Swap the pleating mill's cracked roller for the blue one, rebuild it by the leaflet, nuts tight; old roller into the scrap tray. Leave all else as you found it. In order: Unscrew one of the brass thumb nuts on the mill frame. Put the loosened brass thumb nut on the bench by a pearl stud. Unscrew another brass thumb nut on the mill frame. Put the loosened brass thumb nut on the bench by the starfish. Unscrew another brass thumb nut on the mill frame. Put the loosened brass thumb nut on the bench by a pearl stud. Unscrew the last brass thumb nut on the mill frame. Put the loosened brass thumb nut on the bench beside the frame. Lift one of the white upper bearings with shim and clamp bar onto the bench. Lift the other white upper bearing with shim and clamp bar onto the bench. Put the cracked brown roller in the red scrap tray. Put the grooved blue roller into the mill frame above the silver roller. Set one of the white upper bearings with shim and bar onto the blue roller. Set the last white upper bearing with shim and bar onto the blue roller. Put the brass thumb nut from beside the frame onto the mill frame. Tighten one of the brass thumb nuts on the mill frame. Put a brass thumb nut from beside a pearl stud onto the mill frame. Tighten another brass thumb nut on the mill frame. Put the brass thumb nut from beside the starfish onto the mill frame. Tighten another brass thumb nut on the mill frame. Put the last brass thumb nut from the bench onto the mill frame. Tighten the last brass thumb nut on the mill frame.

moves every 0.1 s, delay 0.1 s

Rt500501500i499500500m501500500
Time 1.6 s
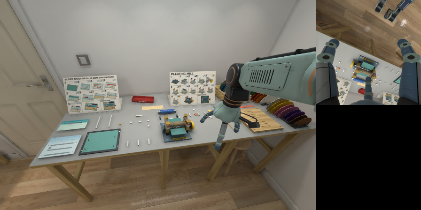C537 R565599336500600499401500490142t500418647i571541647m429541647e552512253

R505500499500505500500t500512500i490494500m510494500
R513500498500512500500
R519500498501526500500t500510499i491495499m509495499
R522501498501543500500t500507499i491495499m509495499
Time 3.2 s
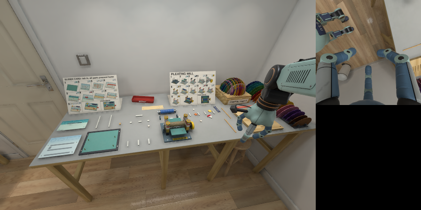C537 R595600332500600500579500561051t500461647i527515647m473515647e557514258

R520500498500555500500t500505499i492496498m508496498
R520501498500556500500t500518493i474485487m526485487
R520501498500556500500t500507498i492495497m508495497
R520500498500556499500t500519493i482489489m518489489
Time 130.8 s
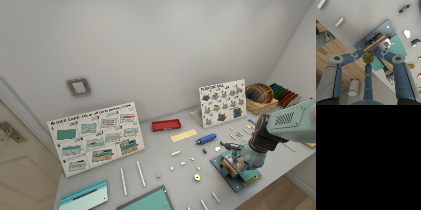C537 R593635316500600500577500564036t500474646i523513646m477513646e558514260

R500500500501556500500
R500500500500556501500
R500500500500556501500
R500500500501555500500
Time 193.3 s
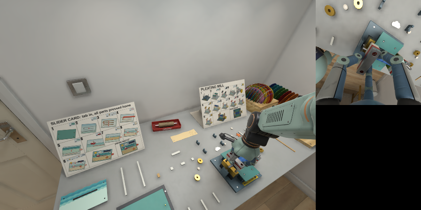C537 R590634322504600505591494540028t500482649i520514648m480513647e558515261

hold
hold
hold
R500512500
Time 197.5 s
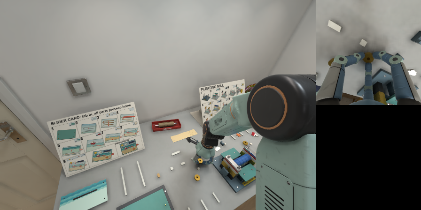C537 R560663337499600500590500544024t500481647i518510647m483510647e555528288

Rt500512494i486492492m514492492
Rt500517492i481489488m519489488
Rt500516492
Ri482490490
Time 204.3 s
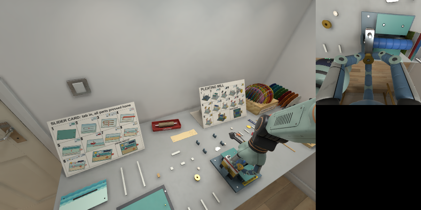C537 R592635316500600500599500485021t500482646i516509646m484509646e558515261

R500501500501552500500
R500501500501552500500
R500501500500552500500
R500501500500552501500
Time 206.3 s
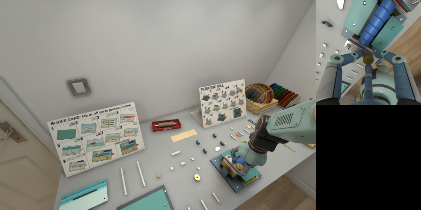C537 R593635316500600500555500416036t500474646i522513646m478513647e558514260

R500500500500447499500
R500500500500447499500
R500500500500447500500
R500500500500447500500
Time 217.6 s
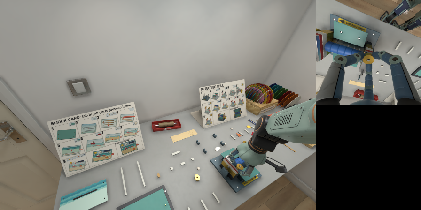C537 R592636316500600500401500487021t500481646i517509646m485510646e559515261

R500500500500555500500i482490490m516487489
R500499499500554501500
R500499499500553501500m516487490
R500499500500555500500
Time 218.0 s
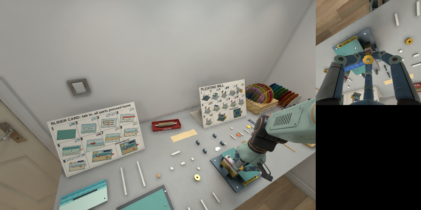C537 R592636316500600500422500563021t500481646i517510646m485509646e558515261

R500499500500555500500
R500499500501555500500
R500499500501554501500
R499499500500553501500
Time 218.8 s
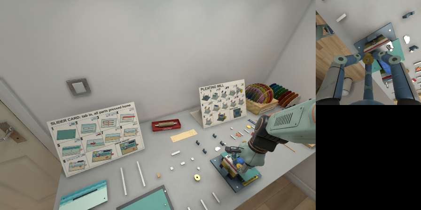C537 R592636316500600500567500574021t500481646i516510646m485509646e558515261

R499499500501555500500
R499499500501554500500
R499499500501554501500
R499499501500555501500
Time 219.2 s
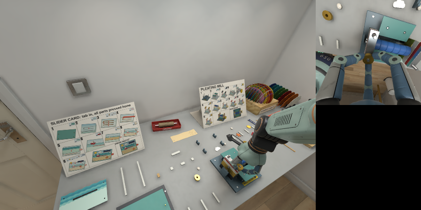C537 R592636316500600500600500502021t500481646i516510646m485509646e558515261

R500499501500555500500
R500499501500554500500
R499499501501553500500
R500499501501555500500i485489491
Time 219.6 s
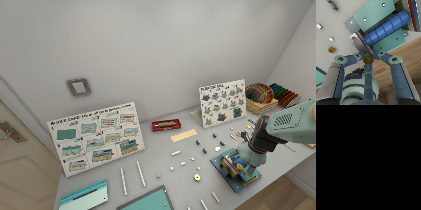C537 R593636315500600500570500429021t500481646i516510646m485509646e559515261

R500499501500554500500
R500499501500550501500
R500499501500532500500
hold
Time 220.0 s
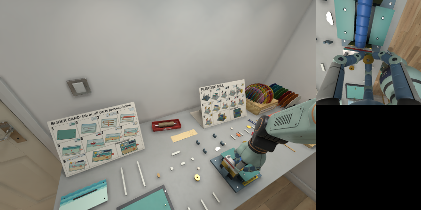C537 R592636315499600500498500400021t500481646i516510646m485509646e559515261

hold
hold
Rt500508496i492494496m508492495
R500499501501498500500t500501500i499500500m501500500
R500499501500494500500t500498500i502501500m498501500
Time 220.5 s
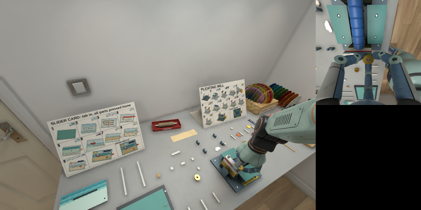C537 R592636315500600500488500401021t500481646i517510646m485509646e559515261

R500500500500489500500t500496500i503502500m497502500
R500500500500473500500t500494500i505502500m494503500
R500500500500456500500i505502500
R500500500500448500500i503501500
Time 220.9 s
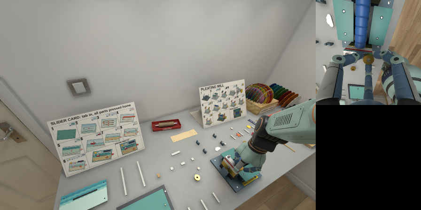C537 R592636316500600500510500401030t500477646i520512647m481511646e558515261

R500500500500447500500i501500500
R500500500500447499500
R500500500500447499500
R500500500500447500500
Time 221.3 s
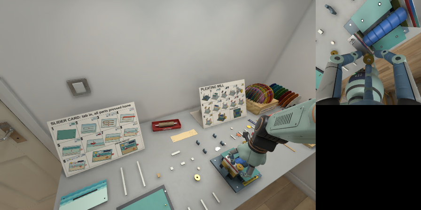C537 R592636316500600500577500436036t500474647i523513647m478513647e558515261

R500500500500447500500
R501500500500446500500
R500500500500447500500
R500500500500447499500
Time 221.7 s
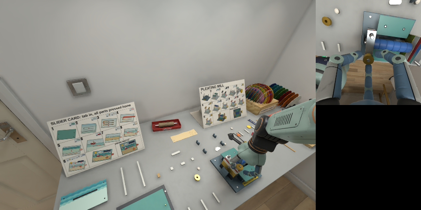C537 R592636316500600500599500511036t500474647i523513647m478513647e559515261

R500500500500447499500
R500500500500447500500
R500500500499447500500
R500500500499446499500
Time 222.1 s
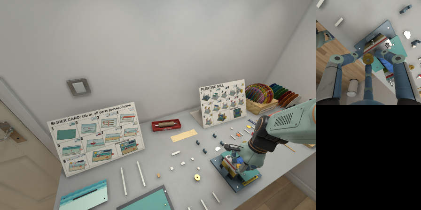C537 R592636316500600501554500584036t500474647i523513647m477513647e559515261

R500500500500447499500
R500500500500447500500
R500500500500447500500
R500500500500447500500
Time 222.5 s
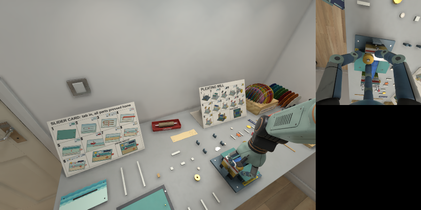C537 R592635316500600500487500599036t500474647i523513647m477513647e559515261

R500500500500451499500
R500500500500469499500
R500500500500488500500
hold
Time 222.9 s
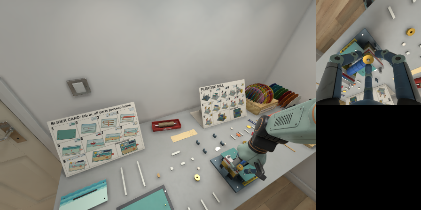C537 R592636316500600500428500570036t500474647i523513647m477513647e558515261

hold
Rt500505500i494497500m505497500
Ri491495500
Rt500505500i495498500
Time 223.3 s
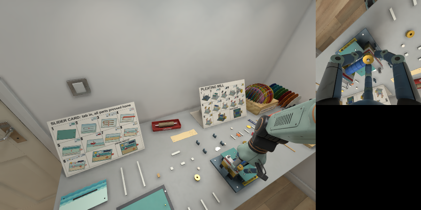C537 R592636316500600500427500568031t500477647i520511647m479512647e559515261

Rt500505500i495497500m505497500
Rt500503500i500500499
Rt500506497i490494495m508495496
Rt500512494i482490490m515491491
Rt500516492i478487487m519489488
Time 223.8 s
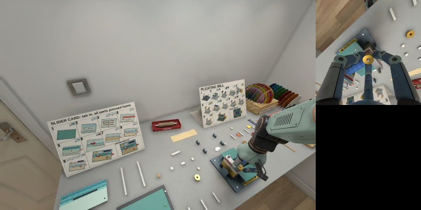C537 R592635316500600500427500569023t500480647i518510647m484510647e559515261

R500500500500502500500i479488488
R500500500500509500500i479489488
R500500500500518500500t500514493i479490488
R500499500500532500500
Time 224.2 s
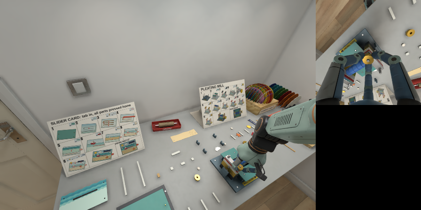C537 R592636316500600500431500573021t500481646i516508646m485509646e559515261

R500499500500543500500
R500500500500547500500t500515492i478490487m519488488
R500500500500548501500t500517491i475488485m522487486
R500499500500548501500t500519489i473487482m524485483
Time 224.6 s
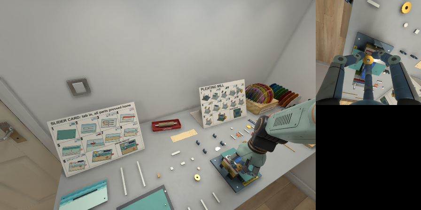C537 R592636316500600500483500598021t500481646i516508646m485509646e558515261

R500499500500549500500t500520489i472486481m525485482
R500499500500549500500
R500499500500548500500
R500499500500549500500
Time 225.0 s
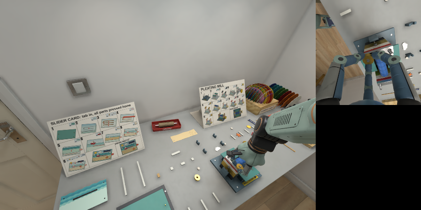C537 R592636316500600500560500580020t500482646i516508646m485509646e559515261

R500499500500547500500
R500499500501542500500
R500499500501535500500
R500499500500528501500
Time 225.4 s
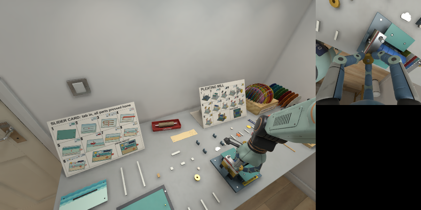C537 R592636316500600500594500533020t500482646i516508646m485509646e559515261

R500499500500522501500t500517491i474489485m522486485
R500499500500519500500t500513494i479492489m518488489
R500499500500518500500
R500499500500518500500t500516492i476490486m520486486
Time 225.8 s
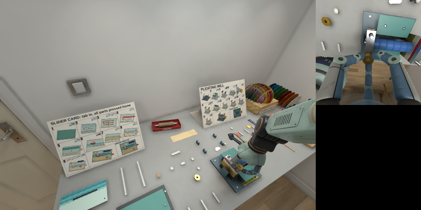C537 R593636316500600500600500494021t500482646i516508646m485510646e559515261

R500499500500519500500t500518490i473489483m522484484
R499499500500518500500t500520489i470488481m524482482
R499499500500518500500i470489481
R500499500500519500500m522480482
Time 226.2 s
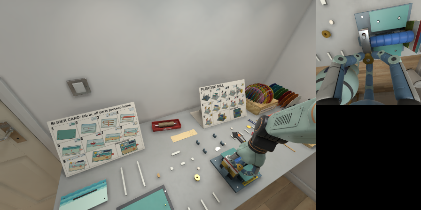C537 R592636316500600500594500467020t500482645i517507646m487512646e559515261

R500499500500519500500
R500499500500519500500i470489481m520478483
R500499500500519500500
R500499500500519500500m519477483
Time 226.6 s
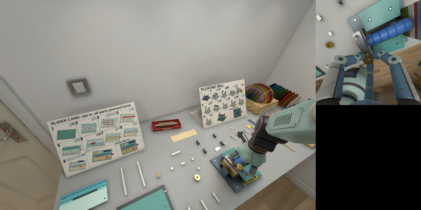C537 R592636315500600500584500445020t500482645i516508646m488513645e559515261

R500499501500519500500
R500499501500519500500i470490481m517475483
R500499500500519500500
R500499500500517500500
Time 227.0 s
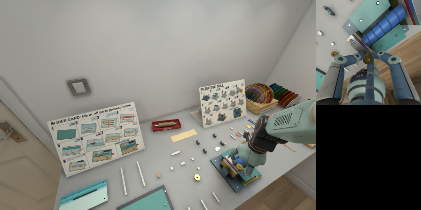C537 R592636316500600500565500424020t500482646i516507646m489514645e559515261

R500499500500515500500t501520489i469493481m515472483
R499499500500513500500
R497499499500511500500t501520489i472496484m515469482
hold
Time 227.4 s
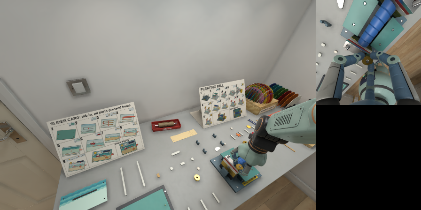C537 R593636316500600500547500412019t500482645i514505645m489515645e558515261

Rt501520489i472498484m514467481
hold
Rt501521489i472499485m514466481
Rt501516492i479496489m513473486
Rt500506498i493499497m505493497
Rt500499500i501500500m499500500
Rt500497500i502502500m497501500
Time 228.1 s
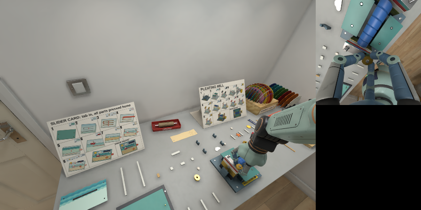C537 R593636316500600500543500410021t500481646i515505646m489517645e558515261

Rt500495500i503503500m494501500
Rt500488500i510509500m487503500
Rt500491501i511511500m486500501
R500500500i508509500m490498501
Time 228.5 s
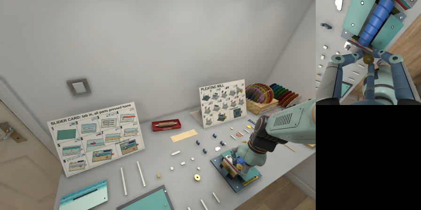C537 R592636316500600500543500410032t500475646i521508646m483518645e559515261

Ri503503501
Ri499500500
R500499500500501500500i499499500m499499500
R500492500
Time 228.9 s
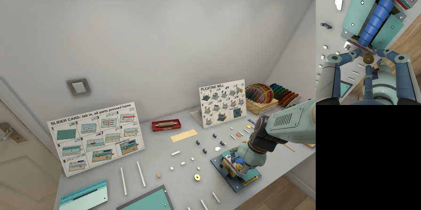C537 R592636316500600500543500410046t500469647i527516646m474516646e558515261

R500484500500500500500
R498479499500498500500
R494478500500493500500
R483483500500478500500
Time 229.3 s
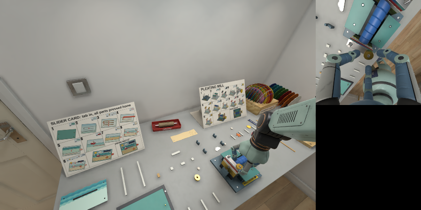C537 R592628315500600500544500410046t500469647i527515646m473516646e556513255

R473489500499462500500
R468495500499453500500
R466498500500448500500
R466500500500447501500
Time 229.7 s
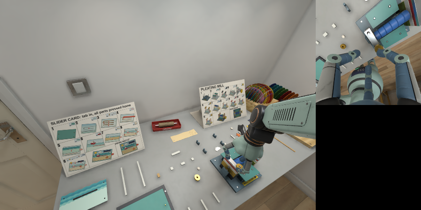C537 R580624316501600500586499449046t500469647i527515646m473516646e552511249

R467500499499447501500
R467500500500447500500
R466501500500448500500
R466503500500447501500
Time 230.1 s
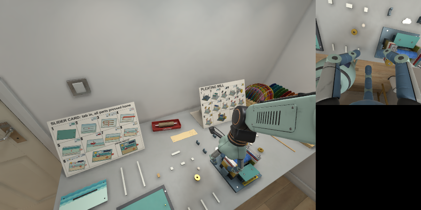C537 R568624315501600500599499517046t500469647i527515646m473516646e551511246

R468507500500447501500
R472515500500449501500
R478525500499455500500
R486538500500471500500
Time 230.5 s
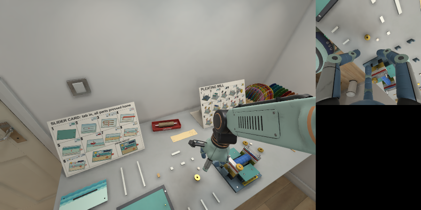C537 R554628315500600500558500582046t500469647i527515646m473516646e552511247

R493547500500488501500
R498547501
R500544500
R500535500
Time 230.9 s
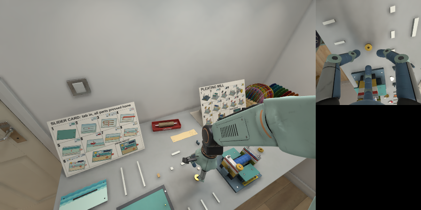C537 R550646315500600499534501594046t500469647i527515646m473516646e551515262

R500523500
R500511500
hold
hold
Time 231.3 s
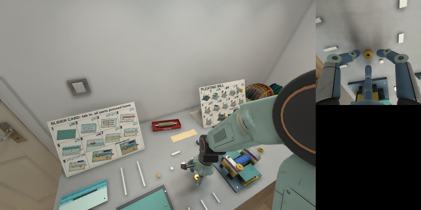C537 R550657315500600500534500594046t500469647i527515646m473516646e551519272

hold
R501505500500495500500t500512500i490495500m510494500
R501511500500489500500
R500514500500487500500t500512500i490494500m510494500
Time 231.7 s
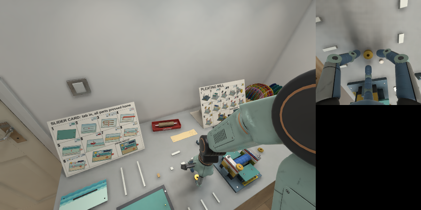C537 R550658315500600500532500595042t500472647i526515646m475515647e551519273

R500513500501488500500i496497500m505498500
R500508499500493500500t500501500i496497500m504498500
Rt500505498i495498498m505497498
Rt500510495i488494494m512492494
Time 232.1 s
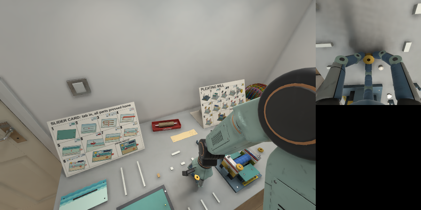C537 R550663315500600500516500599024t500481647i518510647m482511647e551522277

R501500500t500515492i481490489m518488489
Rt500515492i481490489m519488488
Ri482490490
Rm520488488
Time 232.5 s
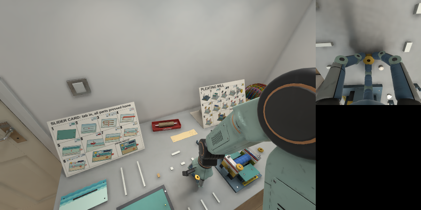C537 R551663315500600500516500599021t500483646i516509646m483510647e551522277

R499497500
R500491500
R500483500
R500472500
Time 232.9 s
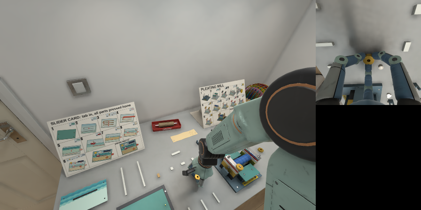C537 R550661315500600500516500599021t500483646i516509646m483510647e551521276

R500462500
R500455500
R501451500500498500500
R504453501500491500500
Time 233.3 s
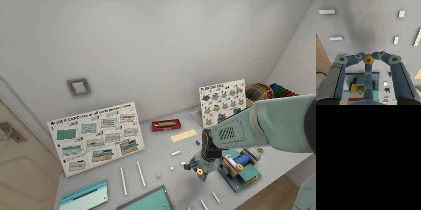C537 R550646315500600500516500599021t500483646i516509646m483510647e551515261

R509459503500481500500
R514470505499467499500
R519480507499454499500
R523490509500448499500
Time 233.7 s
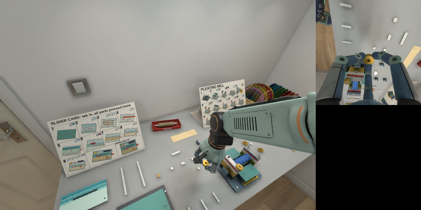C537 R554628316500600501487499599021t500483646i516509646m483510647e552511248

R525495509500446499500i482491490
R526498509500446499500
R526499510500447499500
R526500509500447499500
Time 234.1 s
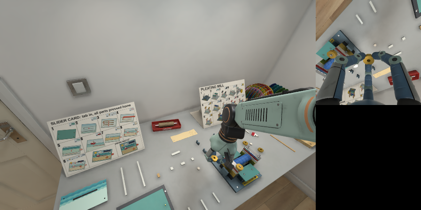C537 R566625321499600500415499552021t500483646i516510646m483510647e552512252

R526500509500447499500
R526501509500446499500
R525501509500447499500
R526503509501447499500
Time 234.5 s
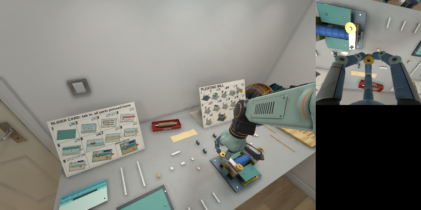C537 R577625325499600500403499475021t500483646i516510646m483510647e555514258

R525505509501451499500
R520508507500465499500
R512511504500482499500
R505508502
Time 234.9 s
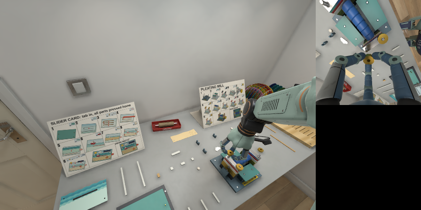C537 R586628328499600500434499425021t500483646i516510646m483510647e558516264

hold
Rt500513494i482492491
hold
R501500500
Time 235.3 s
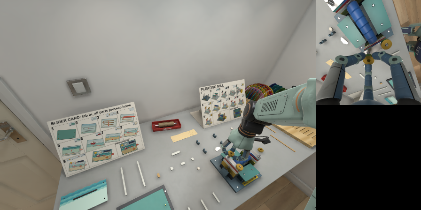C537 R587629328500600500436500423021t500483646i516510646m483510647e558516264

R502501500
R502503501
R501505501500499499500
R501506500
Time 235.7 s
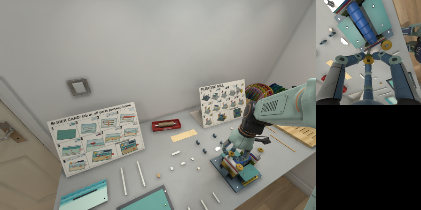C537 R588630328500600500436500423021t500483646i516510646m483509647e559516265

R500508500500500500500
R500509500
R500510500
R499511500
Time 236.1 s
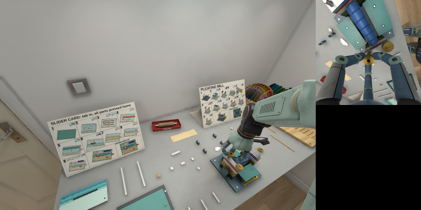C537 R588632329500600500437501422021t500483646i516510646m483509646e559516266

hold
R499503500
Rt499512494i484492491m516492490
Rt499512494m513494492
